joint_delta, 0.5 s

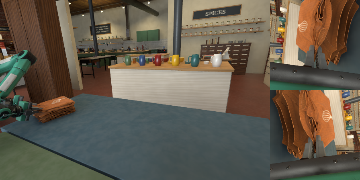R joints 43 51 -51 115 76 -33 -95, 604 -111 86, 48 79 -37, 31 25 92, 6. L joints 108 -8 -125 116 51 -106 65, 523 -14 85, 87 32 -37, -30 -25 -92, 6. Torso joints 553. Base. Camera 1107 -1039 459, 12 94 -30, 99 -15 -5

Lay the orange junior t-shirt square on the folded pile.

R484507500503503522481498 L490487494496497489507498 B500500500
